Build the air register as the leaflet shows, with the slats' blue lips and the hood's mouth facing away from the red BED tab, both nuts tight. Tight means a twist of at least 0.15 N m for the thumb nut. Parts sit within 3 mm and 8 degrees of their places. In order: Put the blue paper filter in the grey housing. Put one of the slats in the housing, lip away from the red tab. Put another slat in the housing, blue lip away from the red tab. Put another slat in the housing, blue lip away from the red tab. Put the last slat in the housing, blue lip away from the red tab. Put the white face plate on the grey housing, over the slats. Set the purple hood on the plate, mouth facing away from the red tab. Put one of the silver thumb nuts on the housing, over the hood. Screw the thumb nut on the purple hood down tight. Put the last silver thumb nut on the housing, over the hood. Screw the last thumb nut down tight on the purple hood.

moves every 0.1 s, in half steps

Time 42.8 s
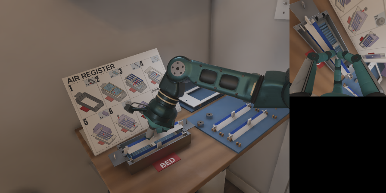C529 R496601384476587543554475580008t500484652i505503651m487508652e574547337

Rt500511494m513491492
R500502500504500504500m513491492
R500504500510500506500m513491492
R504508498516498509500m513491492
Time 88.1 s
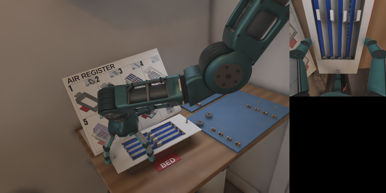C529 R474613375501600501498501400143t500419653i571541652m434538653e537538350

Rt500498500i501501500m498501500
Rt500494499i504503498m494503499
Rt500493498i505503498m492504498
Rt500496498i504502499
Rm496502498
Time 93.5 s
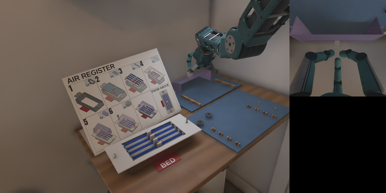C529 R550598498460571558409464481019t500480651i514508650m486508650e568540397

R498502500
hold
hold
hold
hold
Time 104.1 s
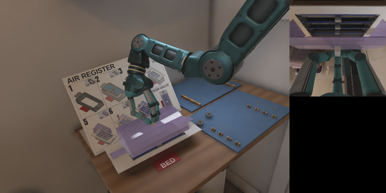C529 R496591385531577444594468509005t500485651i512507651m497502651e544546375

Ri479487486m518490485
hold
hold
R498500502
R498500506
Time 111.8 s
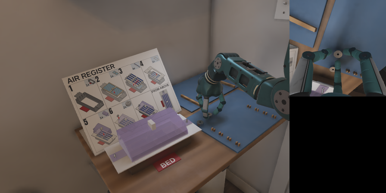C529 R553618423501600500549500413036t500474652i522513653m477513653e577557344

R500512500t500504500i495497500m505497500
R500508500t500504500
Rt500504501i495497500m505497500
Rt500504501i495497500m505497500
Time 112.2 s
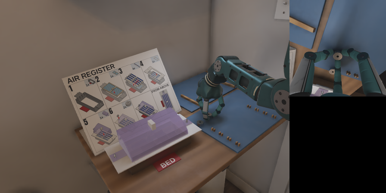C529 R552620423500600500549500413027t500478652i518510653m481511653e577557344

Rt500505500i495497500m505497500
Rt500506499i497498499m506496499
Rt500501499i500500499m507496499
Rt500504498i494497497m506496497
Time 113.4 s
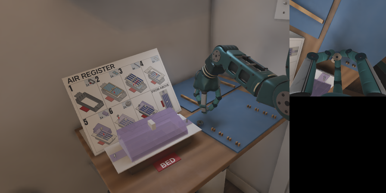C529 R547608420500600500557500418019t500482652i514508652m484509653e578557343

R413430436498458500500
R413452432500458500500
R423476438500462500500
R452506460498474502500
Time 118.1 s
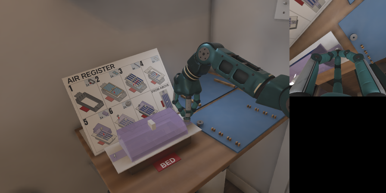C529 R527603404496600498582502443004t500490652i510506653m492505653e580557341

Rt500505500i495497500m504497499
Rt500502500i498499499m502499499
R500500500500476500500t500504498i494497497m507496497
R500500500502434502500t500505497i494496496m508496496
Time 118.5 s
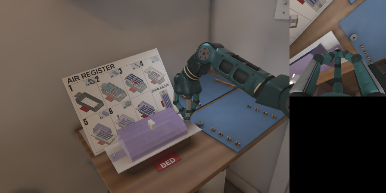C529 R527603404496600497586502449000t500492653i507504653m493504653e579557342

R500500500504404502500
R500500500504394502500
R500500502504392504500t500504498
R500500502504392504500
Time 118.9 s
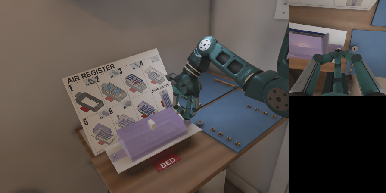C529 R527604404496600498597505522000t500492653i507504653m494504653e574557351

R500506502504416502500
R500516500502458500500
R500518500498514500500
R500516500496570498500m506496497
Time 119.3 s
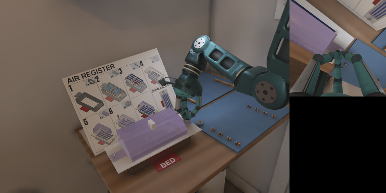C529 R527604404495600498585505552000t500492653i507504653m494504653e572557356

R500516500494602496500
R500514498492612496500t500504498
R500514496494614498500t500503498i495497498m505497498
R500514496494612498500t500513492i483490489m518490488
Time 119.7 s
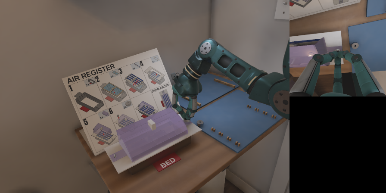C529 R527605405496600498597503476000t500492653i507504652m494503652e577557345

R498514496496588500500t500524484i471484476m529483475
R498514496498546500500t500528480i466480468m535480467
R496512496500516500500t500528481
R496512498
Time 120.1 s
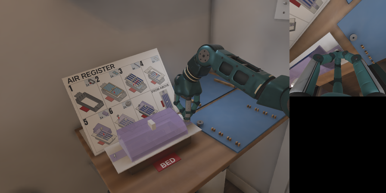C529 R527605405496600498580502441000t500494651i505503651m495503652e580557341

Ri467481469
hold
hold
R496502498
R496492496498494500500
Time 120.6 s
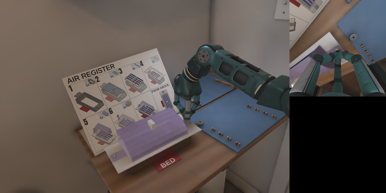C529 R527605404496600498580502440000t500494651i505503651m495503652e580557341

R498492498500456500500
R500494500504416502500m535480468
R502498502506396504500
R500498504506392504500
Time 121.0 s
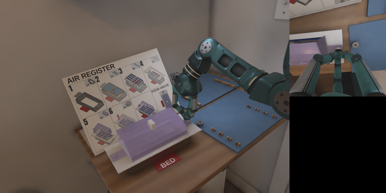C529 R527604404496600498600504498000t500494652i505503651m495503652e577557346

R498500502504390504500m535480467
R498502502504394504500
R500510502502430502500t500525482i469482472m533481470
R500518500500478500500t500519487i475486480m526485478
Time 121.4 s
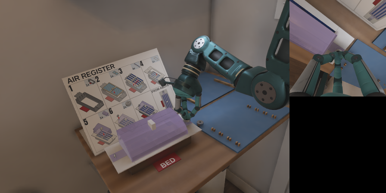C529 R526605404495600498582505557000t500494652i506503651m495503652e572557356

R500514500498538498500t500513492i483490487m519489486
R500514500496586496500t500506496i490495494m511494494
R500514498494608496500t500501499i498499499m503498499
R502514496494614498500t500501499
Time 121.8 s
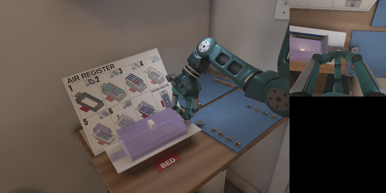C529 R526605405496600498599504510000t500492652i506504652m495503652e575557349

R502514494494614498500i498499498m502499498
R502514494494608498500t500502498
R500504494496572500500i498499499m502499499
R500492492i498499499
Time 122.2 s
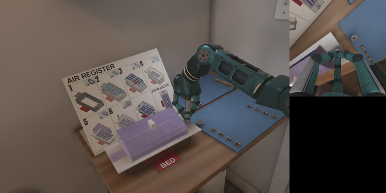C529 R527605405496600497582502443000t500491651i507504651m494503651e579557342

R500490496502472500500t500495501i505503502m496502502
R500494500504424502500t500495501i500500501m500500501
R500498502504400504500m501499501
R500500502504392504500t500498500
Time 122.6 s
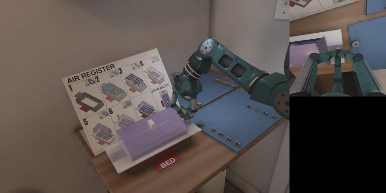C529 R527604404496600497599504484005t500486652i509505653m493504653e577557345

R500500504506388502500i497498500
R500500502506390502500t500501499i498499498m504498497
R498506500502422502500t500512493i484491488m517490487
R498516500500468502500t500523486i473484476m529483474
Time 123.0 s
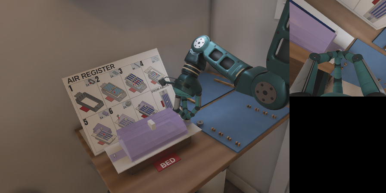C529 R526605404496600498582505557000t500491649i506504651m495503651e572557356

R500516500498526500500t500525484i468482470m532481468
R502512500496578498500t500518489i473485477m528484475
R502510500494606496500t500511493i480489484m521488483
R502510498494614496500t500504497i488493491m513492490
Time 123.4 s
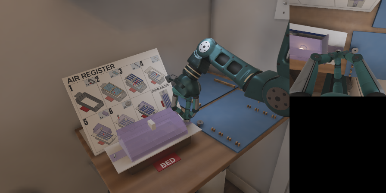C529 R526605405496600497600505503000t500493649i506503650m496503651e575557350

R502510496494612496500t500498500i496498497m505497496
R502510496494610496500t500494502i501501500m500500499
R502502496498580498500m501500500
R502492494500538500500i501501501m500500501
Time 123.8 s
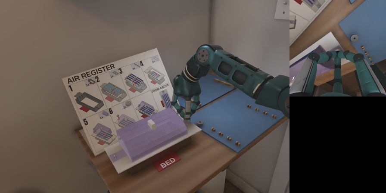C529 R527605405496600497583502444002t500487650i508504650m495503650e579557342

R500488496502484502500t500505498i494496496m507496496
R498492500504432502500t500517491i480489484m520488483
R500498502504402502500t500525484i471483472m530483470
R500500504504392502500t500519488i475485477m526485475
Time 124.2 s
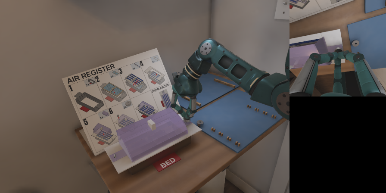C529 R527604404496600497599503490000t500493648i506503648m496502649e577557345

R500500504506388504500t500511493i482490486m519489484
R500500502504388504500t500505497i490494493m512493491
R500504502502414502500t500498500i498499498m504498497
R500514500502458502500t500494502i504502502m498501501
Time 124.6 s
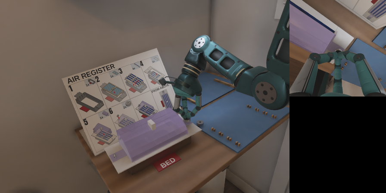C529 R527604404496600497585505553000t500491648i507504648m495503650e572557356

R500518500500514500500t500494502
R502510498496570498500
R500510498494602496500t500502499i493496496m506497496
R498510498494612494500t500511494i483490488m516491487
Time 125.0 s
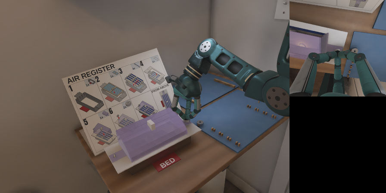C529 R527606404495600497600505508000t500490649i508505648m495503648e575557350

R498508498494614494500t500521486i474485476m525485475
R498506500496612496500t500521486i473484475m527484474
R500500500498590498500t500519488i473484477
R502488500500548500500m528484476
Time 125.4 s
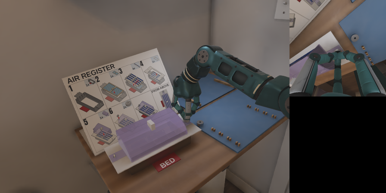C529 R527606404496600497581501442000t500493647i506503647m496502648e579557342

R502484502502496502500t500519488i472484477m529483475
R500490502502440502500i472484477
R498496502504406502500t500520488i471483476m530483474
R498498502506392502500m531482473
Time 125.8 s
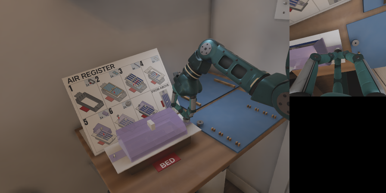C529 R527604404496600497599503485000t500493648i506503649m496503649e577557344

R500500502506388504500t500520487i470483475
R500500502504388504500i470483474
R500504502504406502500t500516489i474485479m527484477
R500514500502450502500t500510493i481489486m520488484
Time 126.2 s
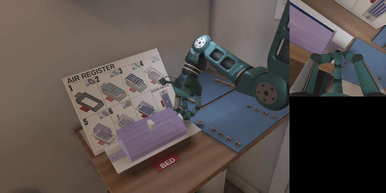C529 R527604404495600498583505556000t500493649i506503650m496502650e572557356

R500518500498502500500t500504497i489494492m513493491
R500512500496558498500t500498500i497498498m505497497
R500510498496598496500t500495501i501501500m500500501
R502510498494612496500m500500501
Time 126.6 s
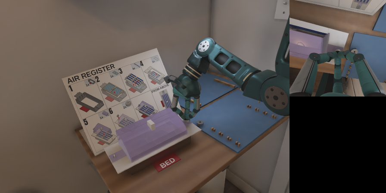C529 R526605404495600498599505512000t500489649i508504650m496503650e574557351

R502510498494614496500t500496501
R502510498494612496500t500501500i497498499m502499498
R500510496496596498500t500513494i485491489m515491488
R500510496498556500500t500523487i474485477m525485476
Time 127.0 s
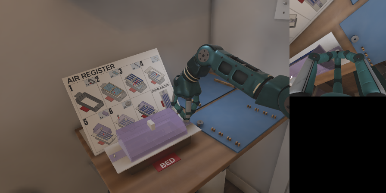C529 R526606405495600498582502443000t500490649i507504649m496502649e579557342

R500508496t500522486i473484476m527485475
Rt500516491i477487483m523487482
Rt500512494i481489488m519489487
Rt500508496i485492492m515491491
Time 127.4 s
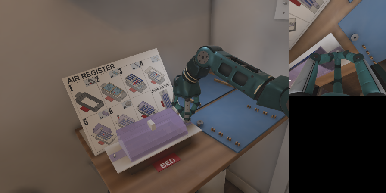C529 R526606405495600498580503440000t500492649i506504649m496502649e580557341

Rt500504499i490494496m511494495
hold
Ri489494495m512493494
Rt500507496i488493493m513492492
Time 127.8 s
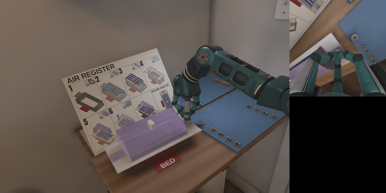C529 R526605404495600498580503440000t500491650i506504650m496502650e580557341

Rt500508496i486492493m514492492
Rt500509495i485491491m515491490
Rt500509495i484491491m516490490
Rt500508495i485492491m515491490
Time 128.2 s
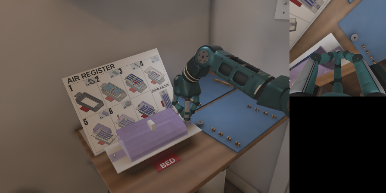C529 R526605404495600498580503440000t500491650i506504650m496502651e580557341

Rt500502499i494496497m507496496
Rt500497501i499500500m502499500
Rm501499500
Ri499500500
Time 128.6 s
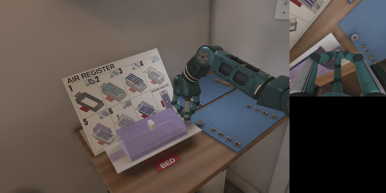C529 R526605404495600498580503440000t500488651i507504650m496502651e580557341

Rt500502499i497498498m503498498
Rt500513492i485491488m516491487
Rt500518490i479488483m521488482
Rt500515491i481489484m520489483
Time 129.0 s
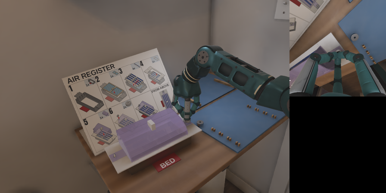C529 R526605404495600498580503440000t500492649i507504649m496502649e580557341

Rt500509495i485492490m515491489
Rt500510495i484491490m517490489
R504498496i483490489m518489488
R504490494500498498500t500512494i481489488m520489487
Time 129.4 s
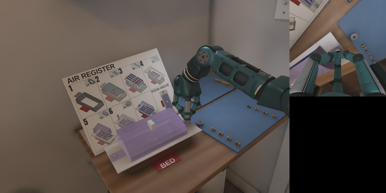C529 R527605404496600497580502440000t500492650i507504650m496503650e580557341

R502490496502464500500t500513493i480488486m521488485
R500496498504422502500t500513492i479488485m522487483
R500498502504398504500t500514491i478487483m524486481
R500500504504390504500t500515490i477487482
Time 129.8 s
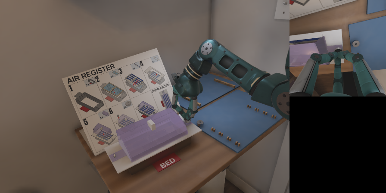C529 R527604403496600497600504495000t500492650i506504650m496502651e577557345

R500500504504388502500i476486481m525485479
R498500502506392502500t500516490i475485481m526485479
R498508502504426502500t500515490i476486481m525485479
R500518500t500509494i483490488m518489487
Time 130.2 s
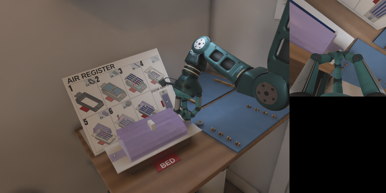C529 R527605404495600498583505556000t500492649i506503650m496502650e572557355

R502516498496532498500t500502498i491495494m510494493
R502514500494584498500t500496501i499500500m502499499
R502514500494608496500t500496501i501500500m501500500
R502514498494614496500
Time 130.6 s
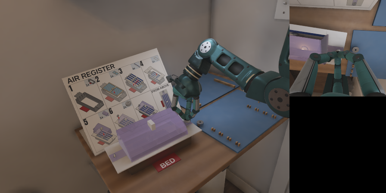C529 R527605404495600498600505500000t500490650i507504650m495503650e575557349

R502514496494614494500m501500500
R502512496494608494500t500501500i498499499m503498498
R502504496496578498500t500513493i485491489m515491488
R502494494t500522486i474485477m526485475
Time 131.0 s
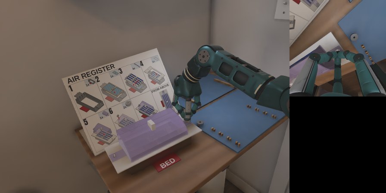C529 R527605404496600497580502440000t500491649i507504649m496502649e580557341

R500490496502478500500t500523484i471483473m529483472
R500492500504428502500t500520486i472484475m529483473
R500498502504400502500t500520487i471483476m530483473
R500500504506392504500
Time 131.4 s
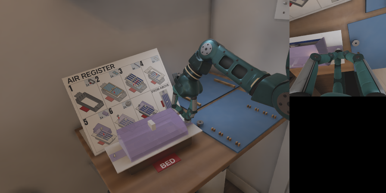C529 R527604403496600497600503491000t500493648i506503649m496502649e577557344

R498500504506390504500t500520487i471483475
R500498502504388504500i470483474m531482472
R500504502502416502500t500520486i471483474
R500516500502464500500t500514491i477487482m524486480
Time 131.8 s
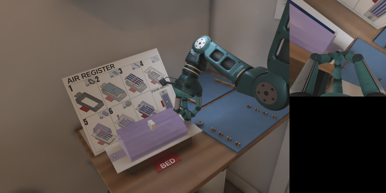C529 R527605404495600497583505556000t500493649i506503649m496502650e572557355

R500518498500520498500t500508495i484491489m517490487
R500512500496574498500t500502498i492495495m510494494
R500512498494604496500t500495501i501500500m501499500
R500512498494614496500t500494502i502501501m499500501
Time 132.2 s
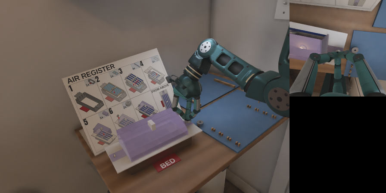C529 R527605404495600498600505505000t500490649i508504650m496503650e575557349

R498512498494614496500
R498512496494612496500t500497501
R498506496496586498500t500511494i488493491m513493490
R498496494498542500500t500521487i476486480m524486478
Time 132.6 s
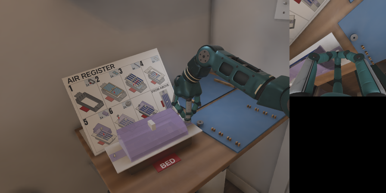C529 R527605404496600497581502441000t500490649i507504649m496502649e580557341

R500490496500488500500t500524485i472484474m527484472
R500492500504436502500t500515491i479488482m521488480
R500496502504406502500t500508495i487492490m514492488
R500498504504394502500t500501499i494497496m507496495
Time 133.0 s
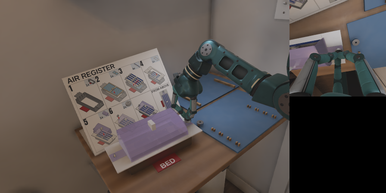C529 R527604403496600497597503477000t500492648i506504648m496503648e578557344

R500500504506388504500t500495502i502501502m500500501
R500500502506388504500t500493502i503502502m498501501
R500504502504410504500t500495502m498501501
R498514500500454502500t500506497i490494493m510494493
